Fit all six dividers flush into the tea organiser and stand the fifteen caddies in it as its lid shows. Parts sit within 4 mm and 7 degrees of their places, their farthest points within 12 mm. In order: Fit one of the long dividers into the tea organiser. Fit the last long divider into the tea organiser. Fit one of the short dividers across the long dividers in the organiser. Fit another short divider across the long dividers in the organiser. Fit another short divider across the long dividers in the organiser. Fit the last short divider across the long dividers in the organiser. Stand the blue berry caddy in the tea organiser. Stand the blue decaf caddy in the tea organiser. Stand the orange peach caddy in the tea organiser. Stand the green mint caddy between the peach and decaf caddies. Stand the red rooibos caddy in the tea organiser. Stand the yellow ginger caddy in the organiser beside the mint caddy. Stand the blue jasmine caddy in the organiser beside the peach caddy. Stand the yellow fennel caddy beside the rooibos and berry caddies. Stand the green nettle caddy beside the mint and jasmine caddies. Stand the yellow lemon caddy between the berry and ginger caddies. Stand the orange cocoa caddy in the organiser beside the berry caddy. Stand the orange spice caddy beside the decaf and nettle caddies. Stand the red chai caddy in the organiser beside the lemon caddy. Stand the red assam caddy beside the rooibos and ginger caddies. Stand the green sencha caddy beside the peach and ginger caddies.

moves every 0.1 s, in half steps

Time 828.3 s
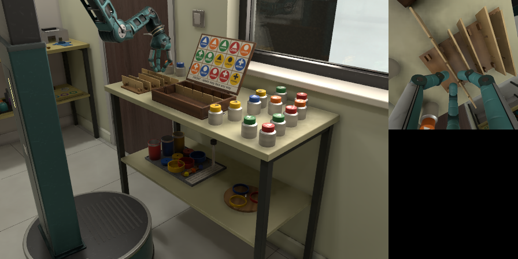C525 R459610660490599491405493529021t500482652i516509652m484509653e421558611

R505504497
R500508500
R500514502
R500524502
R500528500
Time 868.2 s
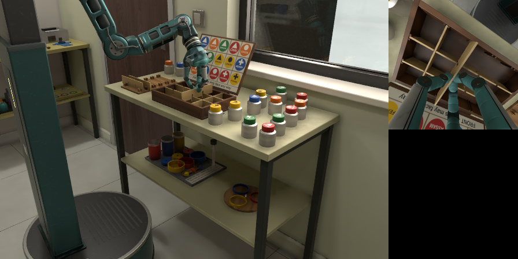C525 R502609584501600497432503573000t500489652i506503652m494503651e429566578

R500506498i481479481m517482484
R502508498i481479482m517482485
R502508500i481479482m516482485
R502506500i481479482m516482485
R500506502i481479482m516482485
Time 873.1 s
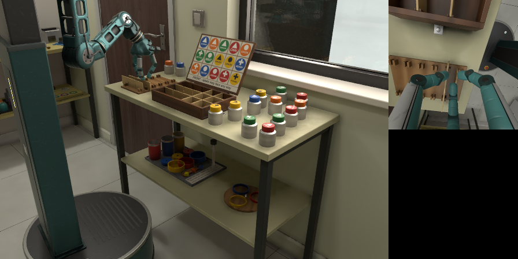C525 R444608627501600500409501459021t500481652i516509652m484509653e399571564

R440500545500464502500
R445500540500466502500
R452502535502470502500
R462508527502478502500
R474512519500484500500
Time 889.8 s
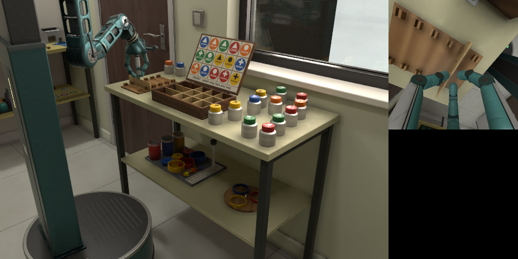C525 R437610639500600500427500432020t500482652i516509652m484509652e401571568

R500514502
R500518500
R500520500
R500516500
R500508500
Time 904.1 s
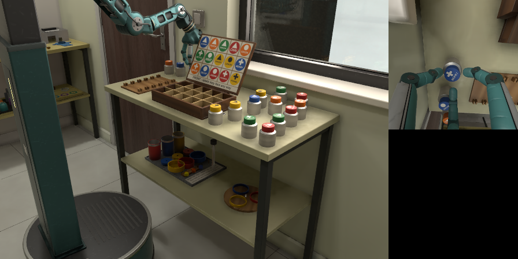C525 R498605666500600500405500469047t500468652i527516652m472516652e438551611

R502540502t500505500i496498500m504498500
R500532502t500505500i496498500
R500512502t500505500i496498500m504498500
Rt500505500i496498500m504498500
R500502500t500505500i496498500m504498500
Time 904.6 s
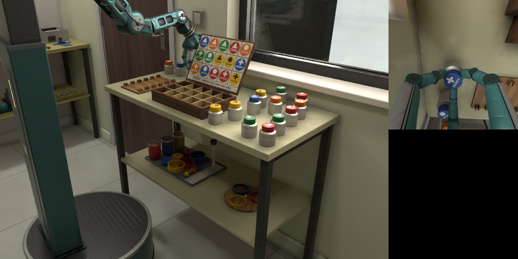C525 R498611667500600500405500469035t500475653i523513653m477513652e438550611

Rt500499500i498499500m501499500
R500496500t500504499i495497498m505497498
R493478505498500500500t500508496i490494495m511494495
R484458509498502498500t500512495i486492493m514492493
R465458513494506497500
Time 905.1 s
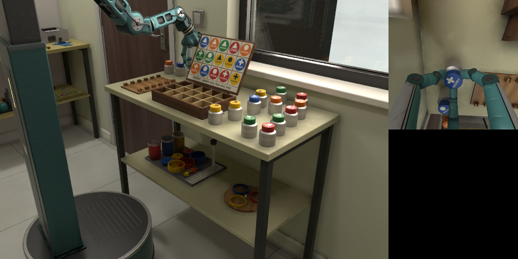C525 R497608667500600499405500469032t500476652i521512652m478513652e437551612

R444470507493512496500
R438476486494516499500
R445478461498518502500
R459478441500520502500
R471480429502520502500
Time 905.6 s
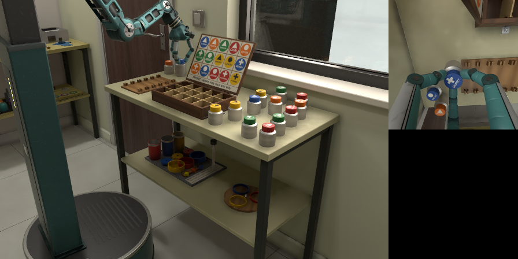C525 R484600663501600496402501482032t500477652i521512652m478512652e428557608

R481482421502520502500
R489484418502518500500
R495486420500516500500
R501488421500516502500
R507490422500514502500
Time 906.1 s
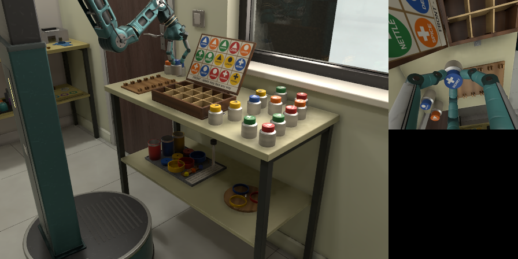C525 R480595641500600498400500500032t500477652i521512652m478512652e423564595

R513490425500512500500
R519492426500512500500
R524492427500510500500
R527494426500510500500
R531494427500510500500
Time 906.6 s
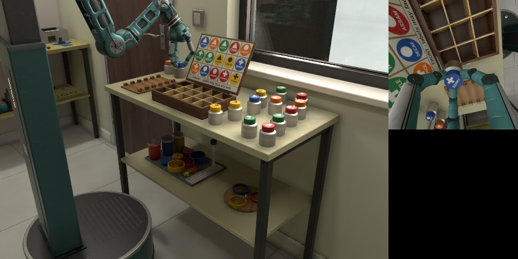C525 R485594623500600499400500509032t500477652i521512652m478512652e423567586

R537496426500510500500
R542494423500508500500
R546496419500508500500
R551496416500508498500
R553496415500510500500
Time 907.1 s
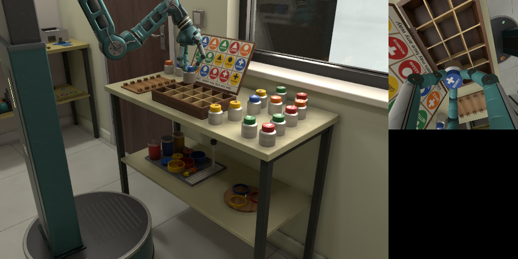C525 R497592600500600500402500518032t500477652i521512652m478512652e427567580

R553498415498508500500
R555498417498508498500
R555500417500508498500
R553504417500508500500
R550510420500508500500
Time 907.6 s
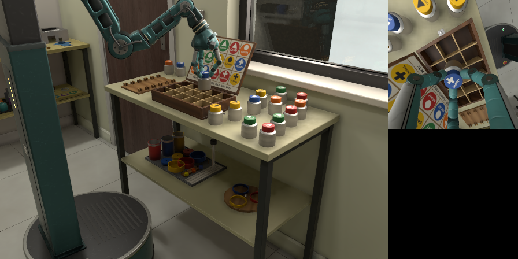C525 R511593577499600500403499526032t500477652i521512652m478512652e436564574

R541516439500506498500
R526518460498504498500
R510512482
R503504496
R500500502
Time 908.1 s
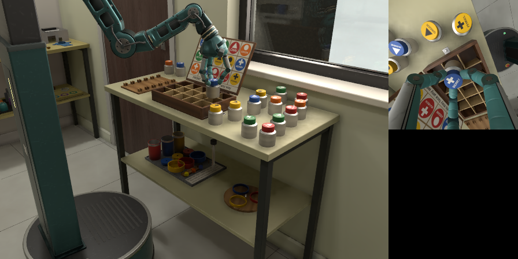C525 R517596567500600500404500529032t500477652i521512652m478512652e439562571

hold
hold
R500510500
R500522500500500498500
R500526500
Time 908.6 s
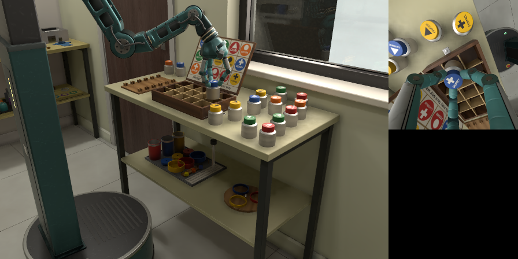C525 R518598568501600500404501529032t500477652i521512652m478512652e438563571

R500526500
R500532500
R500538500
R500534500
R500524500
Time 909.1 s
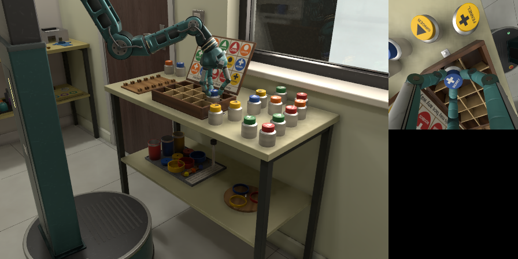C525 R518607568501600500404501529032t500477652i521512652m478512652e436564571

R498512502
hold
R500500500
hold
Rt500508497i490494496m510494496
R500500500t500503499i497498499m503498499
R500502500t500499500i501500500m499500500
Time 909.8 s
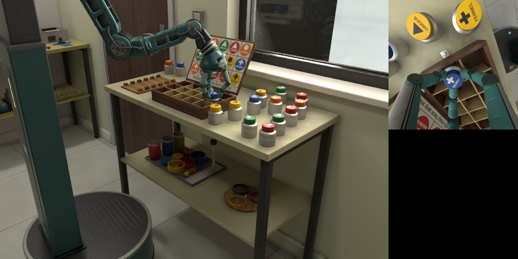C525 R517609568501600500404501529032t500476652i521512652m478513652e435564571

Rt500499500i501501500m499501500
Rt500498500i501501500m499501500
Rt500498500i502501500m498501500
R500496502t500494500i504503500m496503500
R499470504
R496442511i503502500
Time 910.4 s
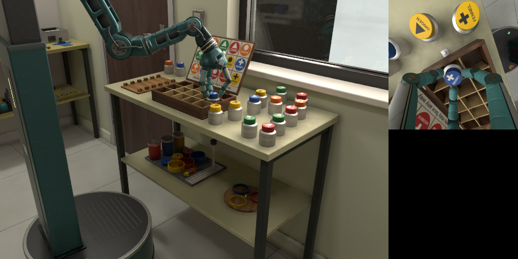C525 R517605568501600500404501529045t500469652i526515652m473516652e436564571

R484438531500498500500i502501500
R471452553500496500500
R461474574500494502500
R454492589500492502500
R451502596500492500500
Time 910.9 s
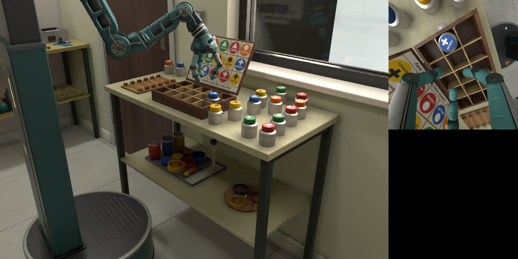C525 R508597586501600499403501524047t500469652i527516652m472516652e432565576

R448506600500492500500
R447506604502492502500
R447504604502492502500
R447504604502492500500
R447504602500492500500
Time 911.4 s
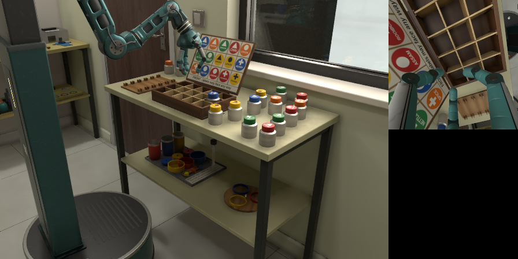C525 R495598611501600500402501518047t500469652i527516652m472516652e425567583

R447506602500492502500
R449504604502492502500
R449504604502492500500
R447504602502492500500
R447504602502490502500
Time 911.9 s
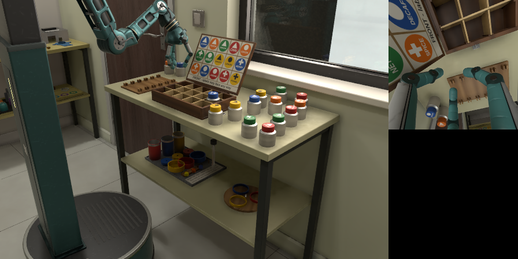C525 R480599641501600500400501510047t500469652i527516652m472516652e423565593

R449504602500490500500
R449504602500492500500
R449504602502492500500
R461504596502492500500
R476506589502490500500
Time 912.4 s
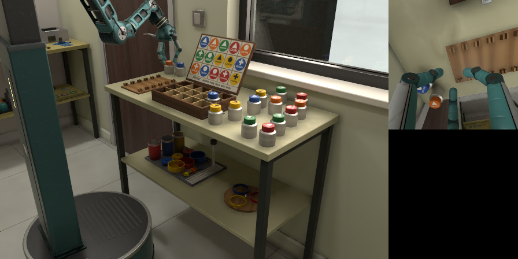C525 R468600667501600500400501502047t500469652i527516652m472516652e421559608

R504506582502488502500
R532506576500486502500
R554508568500486500500
R564510559502486500500
R556514546502488500500
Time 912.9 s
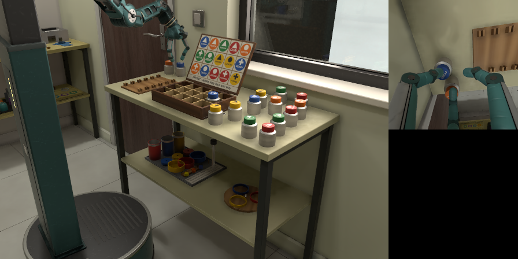C525 R478603686500600499401499489047t500469652i527516652m472516652e429545624

R541516530502490498500
R522512514
R507504504
hold
hold
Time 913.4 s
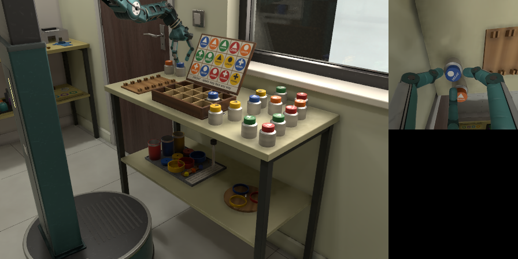C525 R482605689500600500401500486047t500469652i527516652m472516652e433538629

hold
R500522500t500505500i496498500m504498500
R502540502
R502532502t500505500i496498500m504498500
R502512500t500505500i496498500m504498500
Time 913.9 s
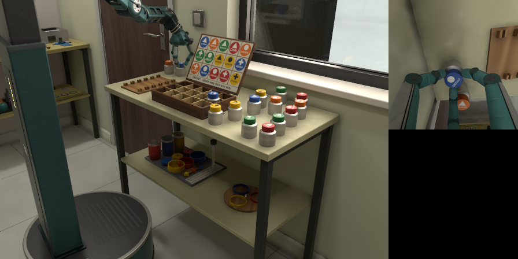C525 R482611689500600500401500486037t500474652i524514652m476514652e434536630

R500502500t500505500i496498500m504498500
Rt500505500i500500501m504498500
Rt500502499i497498499m502499499
R500496498t500506497i491495496m508496496
R501474494t500509495i487492493m512493494
